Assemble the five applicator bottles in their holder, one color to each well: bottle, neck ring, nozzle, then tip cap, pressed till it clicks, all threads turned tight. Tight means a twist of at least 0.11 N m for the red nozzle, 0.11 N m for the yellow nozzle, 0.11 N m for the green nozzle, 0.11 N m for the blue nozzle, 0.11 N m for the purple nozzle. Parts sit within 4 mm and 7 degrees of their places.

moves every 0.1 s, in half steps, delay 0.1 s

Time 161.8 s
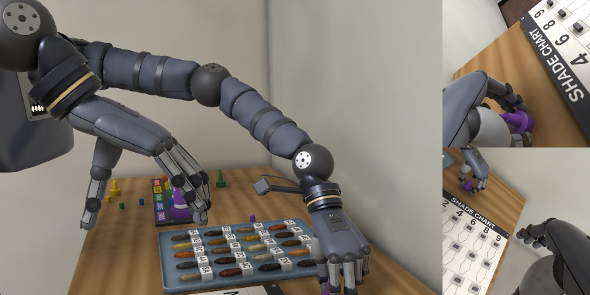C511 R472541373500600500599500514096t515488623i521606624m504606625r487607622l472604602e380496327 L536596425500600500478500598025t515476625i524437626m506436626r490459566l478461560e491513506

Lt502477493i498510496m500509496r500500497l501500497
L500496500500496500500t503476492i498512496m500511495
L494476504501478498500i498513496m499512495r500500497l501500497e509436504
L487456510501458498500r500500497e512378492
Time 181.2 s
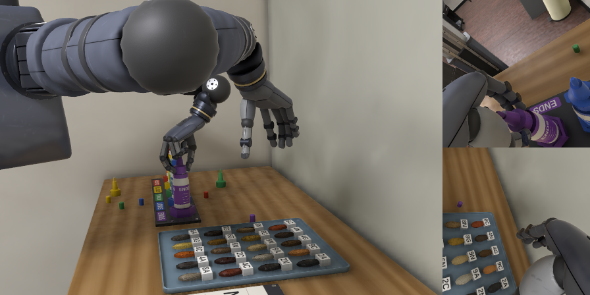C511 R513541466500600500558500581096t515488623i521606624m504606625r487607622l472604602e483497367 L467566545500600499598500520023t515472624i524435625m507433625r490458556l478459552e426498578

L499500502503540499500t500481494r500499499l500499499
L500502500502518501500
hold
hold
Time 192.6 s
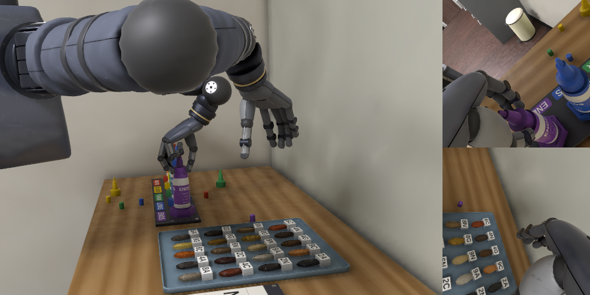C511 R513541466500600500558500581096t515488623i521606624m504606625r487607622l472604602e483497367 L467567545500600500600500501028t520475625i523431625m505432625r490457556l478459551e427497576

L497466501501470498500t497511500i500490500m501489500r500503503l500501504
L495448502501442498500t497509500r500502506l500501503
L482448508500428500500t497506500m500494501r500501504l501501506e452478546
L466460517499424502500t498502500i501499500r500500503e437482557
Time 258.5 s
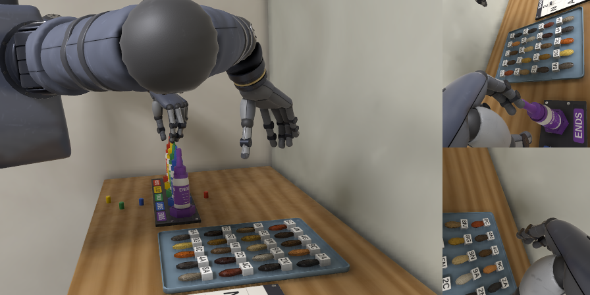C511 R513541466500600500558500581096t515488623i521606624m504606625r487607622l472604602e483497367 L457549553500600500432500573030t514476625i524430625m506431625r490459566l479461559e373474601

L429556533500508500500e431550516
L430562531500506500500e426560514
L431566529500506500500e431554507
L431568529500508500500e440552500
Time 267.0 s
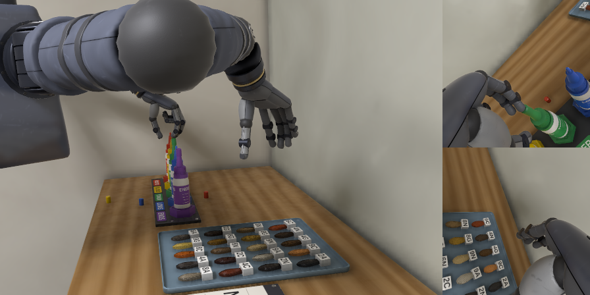C511 R513541465500600500558500581096t515488623i521606624m504606625r487607622l472604602e483497367 L455551591504600500400504508028t515475624i523435624m506431626r490460566l479461560e353487603

L494524504i502489503e511490500
L494510504e509488499
L499498504i502489503
L498488499500498506500
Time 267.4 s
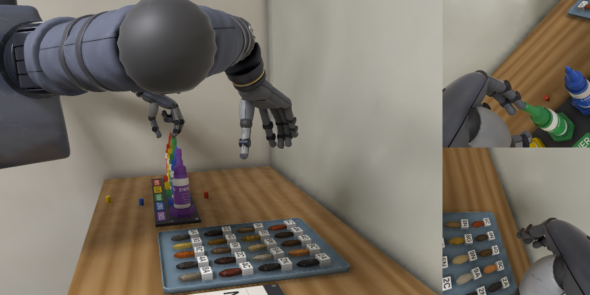C511 R513541466500600500558500581096t515488623i521606624m504606625r487607622l472604602e483497367 L455550592502600500400502508032t515475624i525427627m506431626r490460566l479461560e353485603

L479484481500490504500
L457484462502480501500i499503499
L445496455502474501500i499507498
L442514456500474500500i499507498
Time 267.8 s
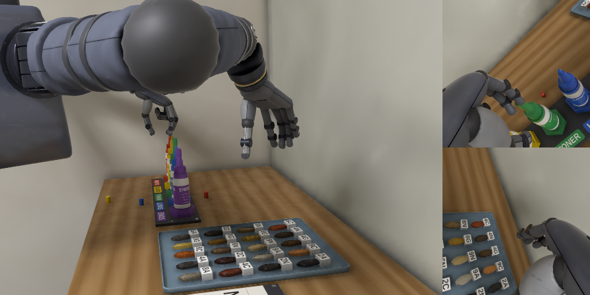C511 R513541466500600500558500581096t515488623i521606624m504606625r487607622l472604602e483497367 L447548585500600500400500495032t515476624i524426627m506431626r490460566l479461560e346485602

L451538462499474502500
L459558467499474502500
L468574472500474500500
L472584478500472500500i500501500e513524505
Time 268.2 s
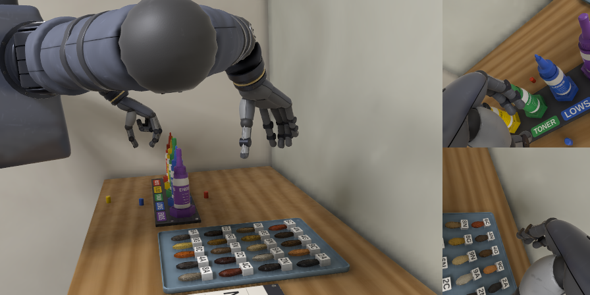C511 R513541466500600500558500581096t515488623i521606624m504606625r487607622l472604602e483497367 L438559578500600500403500476030t515476624i524430626m506431626r490460566l479461560e341491601

L481590484500474500500
L488590491500474500500
L495584496498474499500
L498568499500476500500
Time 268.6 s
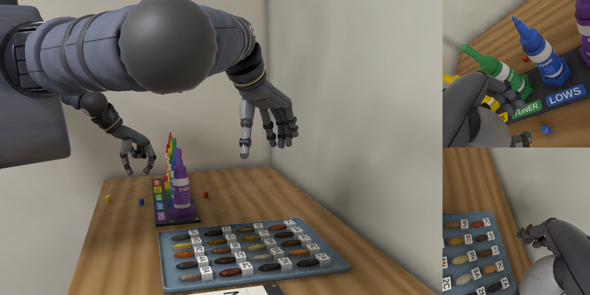C511 R513541466500600500558500581096t515488623i521606624m504606625r487607622l472604602e483497367 L435578576500600500409500458030t515476624i524431626m506431626r490460566l479461560e348498603

L500538500500484500500
L501512498
hold
hold
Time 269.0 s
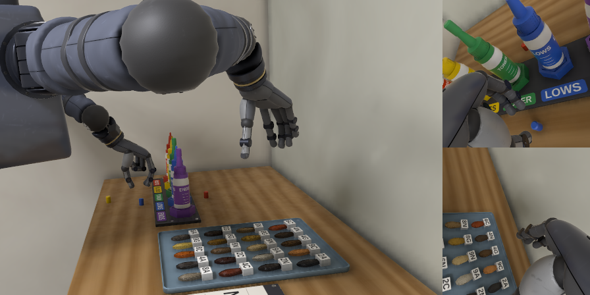C511 R513541466500600500558500581096t515488623i521606624m504606625r487607622l472604602e483497367 L435583575500600500413500451030t515476624i524431626m506431626r490460566l479461560e351501604

L500528500t500497501i500505500m500505500
L502554501t500496501i500506500m500506500e523520502
L502554501t500495500i500506500m500506500
L499540502t500494500i500506500m500506500
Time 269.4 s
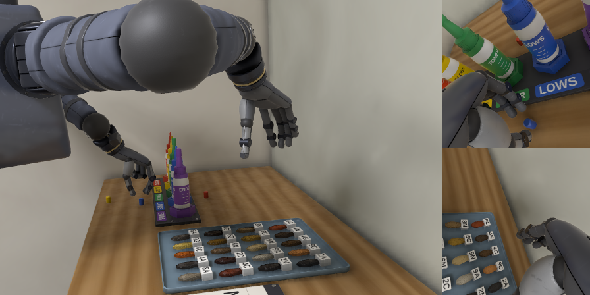C511 R513541466500600500558500581096t515488623i521606624m504606625r487607622l472604602e483496367 L435591576500600500413500451021t515472625i524436626m506436626r490460566l479461560e354504604

L498528499t500494500i500506500m500506500
L498516499t500495500i500506500m500506500
L500508500t500494500i500506500m500506500
Lt500494500i500506500m500506500
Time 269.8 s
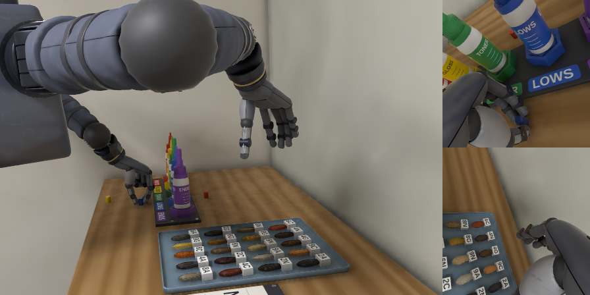C511 R513541466500600500558500581096t515488623i521606624m504606625r487607622l472604602e483496367 L435596576500600500413500451008t515466625i524443626m506443626r490460566l479461560e355507604

Lt500497499i499502499m500502499
Lt501493497i499503498m500502498r500500499l500500499
Lt501488496i498504498m500504497r500500497l500500497
Lt501487496i499506498m500506497
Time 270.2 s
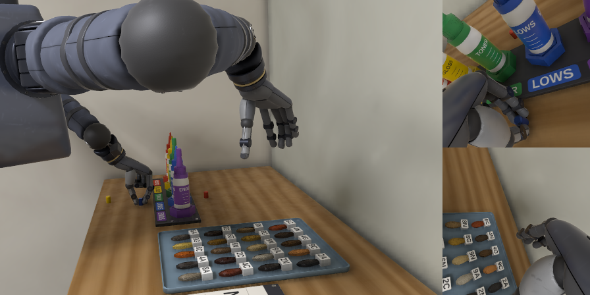C511 R513541466500600500558500581096t515488623i521606624m504606625r487607622l472604602e483496367 L435596576500600500413500451006t515465624i524444626m506444626r490460565l479461558e356507604

L500494500t501492498i499504499m500504498r500500497l501500497
L502470501i499505498r500500497l501499498
L504440500l501499498
L510418497r500500497l500500498e487460501
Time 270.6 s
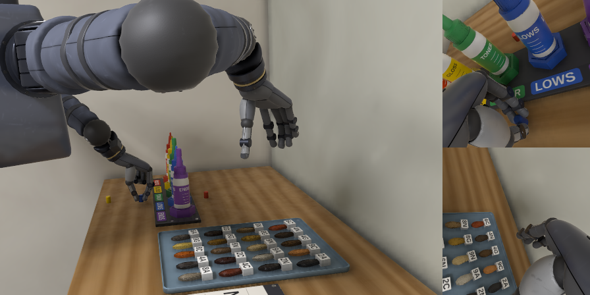C511 R513541466500600500558500581096t515488623i521606624m504606625r487607622l472604602e483496367 L435589576500600500413500451005t515465625i524445625m506444625r490460561l479460555e353504604

L516410493500502500500e497454501
L524408492i499504499r500499497l500500498
L533410491
L541414488
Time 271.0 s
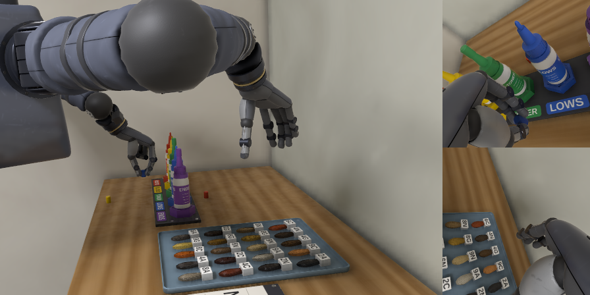C511 R513541466500600500558500581096t515488623i521606624m504606625r487607622l472604602e483497367 L440570574500600500412500452005t515465625i524444626m506444625r490459558l479460553e354495604

L546418486500502500500r500499499l500499499e543456500
L553424484e555452498
L563430482
L568442479t502492497r499499499l500499499
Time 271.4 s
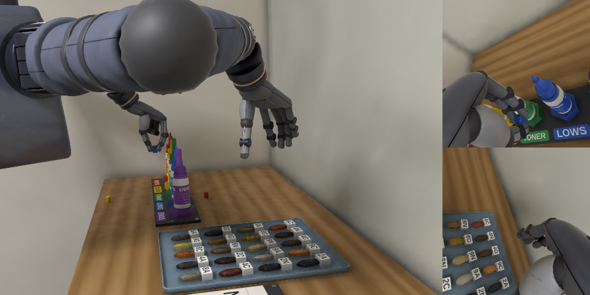C511 R513541466500600500558500581096t515488623i521606624m504606625r487607622l472604602e483497367 L452553571500600500412500453005t515465625i524445626m506444625r490458557l478459552e365485604

L566456480500502500500
L551482485
L533502491
L517508496
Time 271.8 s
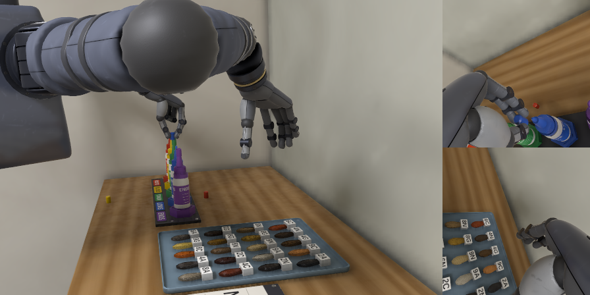C511 R513541466500600500558500581096t515488623i521606624m504606625r487607622l472604602e483497367 L463548567500600500411500454005t515464624i524444626m506444625r490458556l478458551e377482603

hold
hold
hold
hold
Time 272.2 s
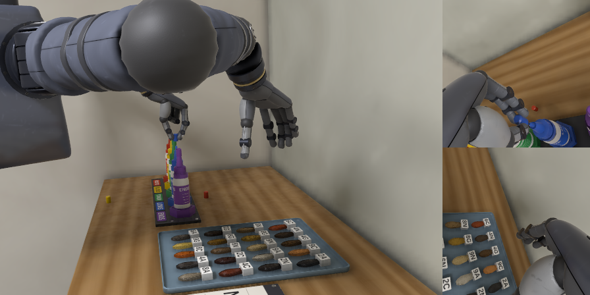C511 R513541466500600500558500581096t515488623i521606624m504606625r487607622l472604602e483497367 L464549567500600500411500454005t515464624i524444626m506444625r490458556l478458551e377482603

L500506500501500498500
L500510500
L498512499500500496500
L498510499
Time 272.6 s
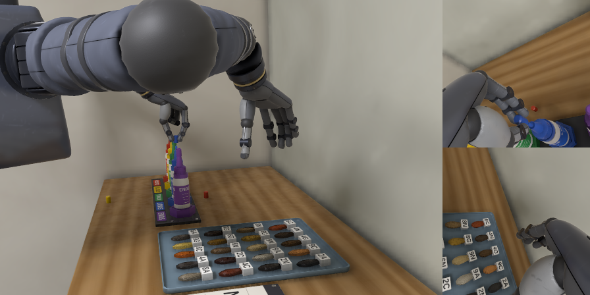C511 R513541466500600500558500581096t515488623i521606624m504606625r487607622l472604602e483497367 L464550567502600500411502454005t515464624i524444626m506444625r490458556l478458551e377483603

L498512499
L500512500
L500512500
L500510500e502498501
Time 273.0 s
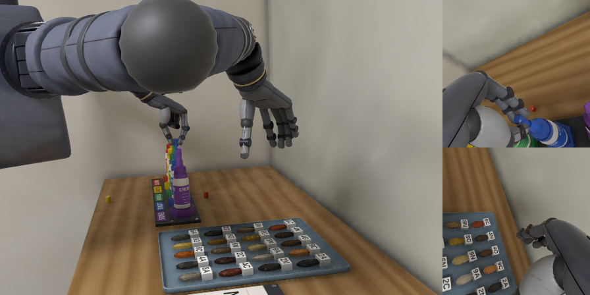C511 R513541466500600500558500581096t515488623i521606624m504606625r487607622l472604602e483497367 L464553567503600500411502454005t515464624i524444626m506444625r490458556l478458551e377485603

L500512500
L500510500
hold
L500502500
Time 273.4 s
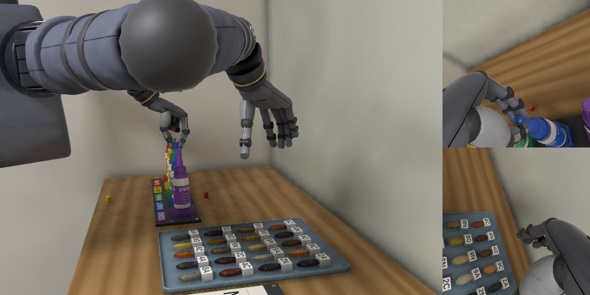C511 R513541466500600500558500581096t515488623i521606624m504606625r487607622l472604602e483496367 L464555567503600500411502454005t515464624i524444626m506444625r490458556l478458551e378485603

hold
hold
Lt501494499i499504499m500503499
L500504500t500498500i500501500m500501500
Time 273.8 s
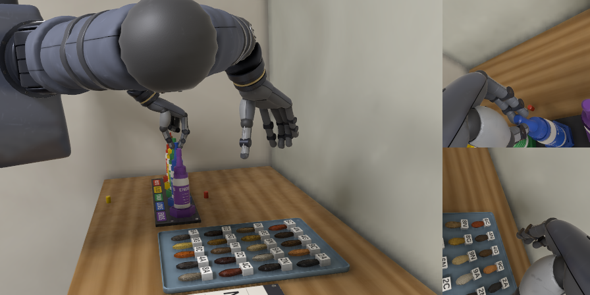C511 R513541466500600500558500581096t515488623i521606624m504606625r487607622l472604602e483496367 L464555567503600500411502454005t515465624i524445626m506444625r490458556l478458551e378485603

Lt500501500i500499500m500499500
L500502500t500502500i500497500m500498500
L500496500t500503500i500496500m500496500
L500488500t500504500i500495500m500495500
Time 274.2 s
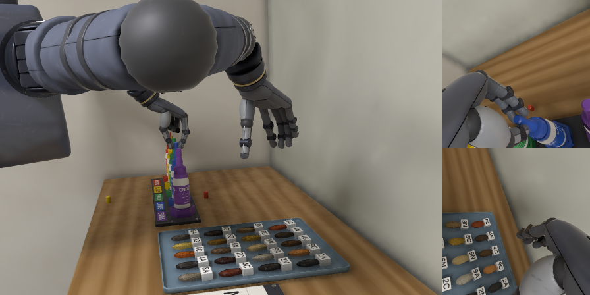C511 R513541466500600500558500581096t515488623i521606624m504606625r487607622l472604602e483496367 L464555567502600500411502454010t515467624i524442626m506442625r490458556l478458551e378485603

L500472500501500503500t500510500i500488500m500489500r500500502l501502502
L497464501500500504500t500507500r500502506l500501503
L487472499500500504500r500500505l501502506
L475488499i500498500r500501503
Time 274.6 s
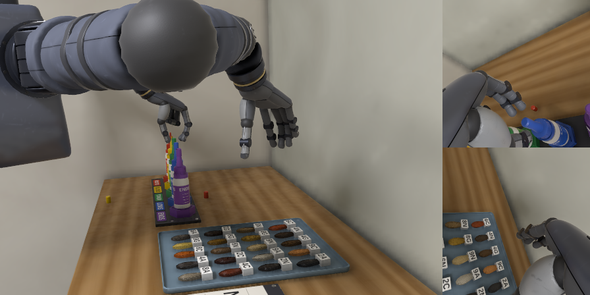C511 R513541466500600500558500581096t515488623i521606624m504606625r487607622l472604602e483496367 L463549567500600500411500454029t515475624i524431626m506431625r490459561l478460555e377482603

L473500498r500500502l500500503
L479506498r500500502l500500502
L487512499r500500502l500500502
L496514499r500500502
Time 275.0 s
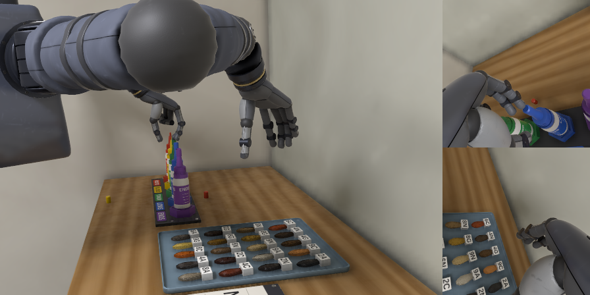C511 R513541466500600500558500581096t515488623i521606624m504606625r487607622l472604602e483496367 L458550567500600500411500454030t515476624i524430626m506431625r490459564l478461558e373483603

L499514497e502502501
L498518499r500500501e502500501
L496524499r500501501
L496528499i500499500
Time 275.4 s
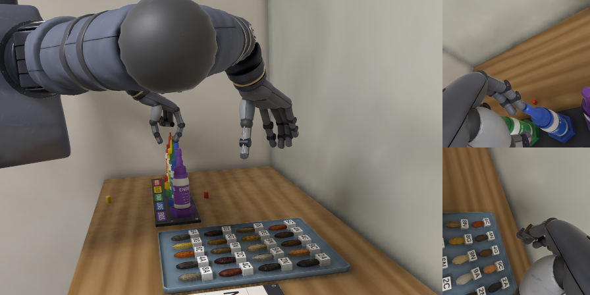C511 R513541465500600500558500581096t515488623i521606624m504606625r487607622l472604602e483497367 L458551566502600501411502454030t515476624i524431625m506431625r490459565l478461559e373483603

L496532499
L494536498
L492536499
L492536499
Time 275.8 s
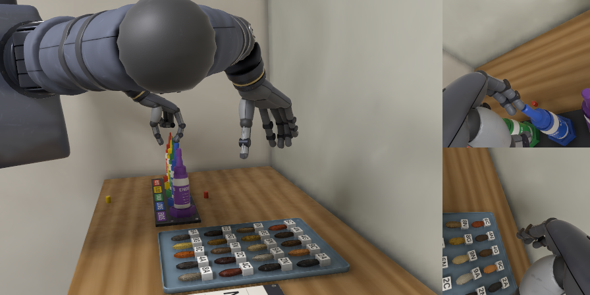C511 R513541465500600500558500581096t515488623i521606624m504606625r487607622l472604602e483497367 L459551567504600502412504454029t515476624i523431624m506431625r490460566l478461559e373484604

hold
Li501499502
hold
L492540499i501498503
L491544496
L491546496
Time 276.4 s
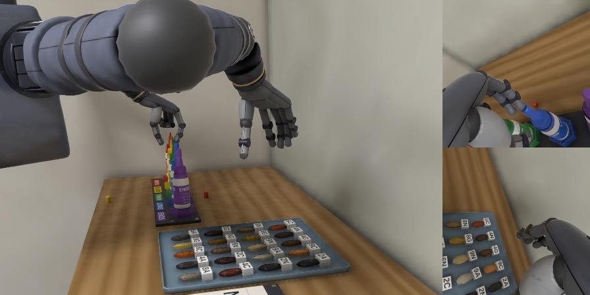C511 R513541465500600500558500581096t515488623i521606624m504606625r487607622l472604602e483497367 L459551567505600502412506454029t515476624i523432625m506431625r490460566l478461559e373484604

hold
L492546499i501496503
Li501495503
L492544499
L492532499i502493502
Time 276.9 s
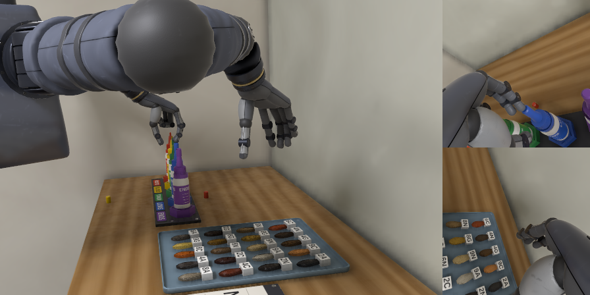C511 R513541465500600500558499581096t515488623i521606624m504606625r487607622l472604602e483497367 L459551566506600502412506454028t515476624i523434626m506431625r490460566l478461559e373484604

L494516500
L497502501i502494501
L503488503497506507500
L510480508499528504500
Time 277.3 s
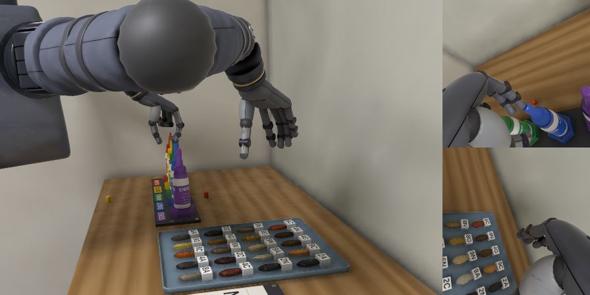C511 R513541466500600500558500581096t515488623i521606624m504606625r487607622l472604602e483497367 L458550566501600500411501454031t515476625i524428627m506431625r490460566l478461559e372483603

L516478513499552502500i500502499e470488499
L527494525499564502500i499504498e477488500
L539510537499566502500e500502500
L548526542500562500500e519514501
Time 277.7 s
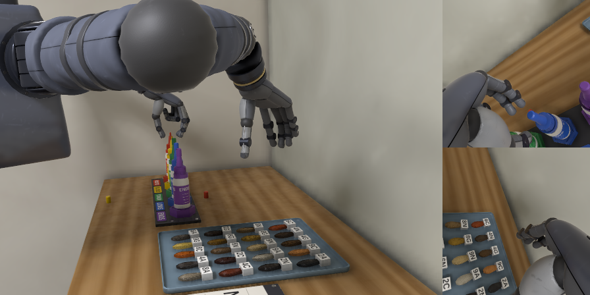C511 R513541466500600500558500581096t515488623i521606624m504606625r487607622l472604602e483497367 L462548570499600500400499490030t515476624i524430626m506431625r490460566l478461559e368482603

L551534541501558498500
L547544540501556498500
L542550536501556498500e544566502
L535558533501558498500e548582499
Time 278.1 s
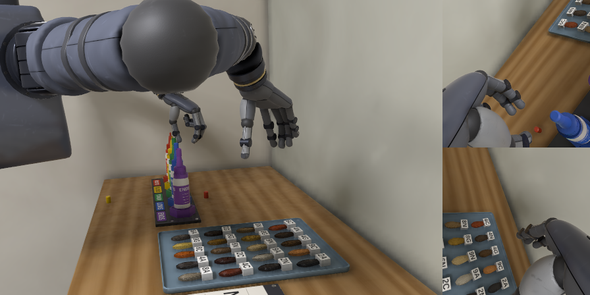C511 R513541466500600500558500581096t515488623i521606624m504606625r487607622l472604602e483497367 L473555579499600500405499532030t515476624i524430625m506431625r490460566l478461559e377490604

L533568532500564500500e557580490
L530574527501566498500e569574482
L524578520501566498500e575568473
L516576513501566498500e576558465
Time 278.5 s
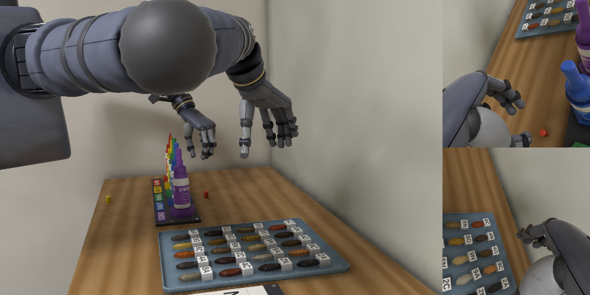C511 R513541466500600500558500581096t515488623i521606624m504606625r487607622l472604602e483497367 L480570585500600499430500571030t515476624i524430625m506431625r490460566l478461559e391507600

L508568507501568498500e581550458
L503550503501556498500e566534461
L501526503503530499500
hold
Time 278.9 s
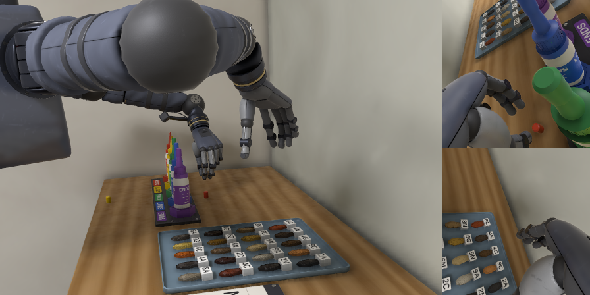C511 R513541466500600500558500581096t515488623i521606624m504606625r487607622l472604602e483497367 L482583586500600499466501594030t515476624i524430625m506431625r490460566l478461559e404514593

hold
L499498502500500500500
hold
L502512501t500495500i500505500m500505500
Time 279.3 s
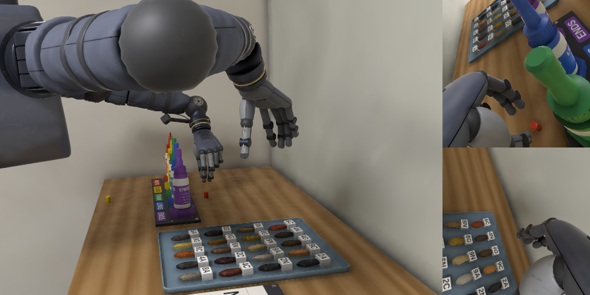C511 R513541466500600500558500581096t515488623i521606624m504606625r487607622l472604602e483497367 L481583586500600500468500595030t515476624i524430625m506431625r490460566l478461559e404514593

L502536501
L500554500t500495500i500505500m500505500
L500552500t500495500i500505500m500505500
L500538500t500496500i500505500m500505500
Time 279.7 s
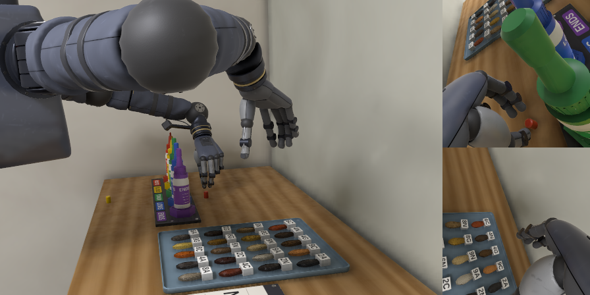C511 R513541466500600500558500581096t515488623i521606624m504606625r487607622l472604602e483497367 L482591587500600500468500595019t515470625i524436625m506436625r490460566l478461559e407520590

L500522500t500495500i500505500m500505500
L500512500t500495500i500505500m500506500
L500506500t500495500i500505500m500506500
Lt500500499i500505500m500506500
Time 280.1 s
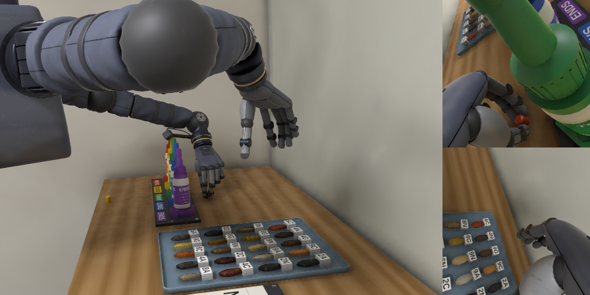C511 R513541466500600500558500581096t515488623i521606624m504606625r487607622l472604602e483497367 L482596587500600500468500595008t515465625i524442626m506443626r490460566l478461559e408522588

Lt501495498i499501499m500501498
Lt501490497i499502499m500502498r500499498l501500498
Lt502486496i498503498m500503497r500500497
Li499505498l501500497
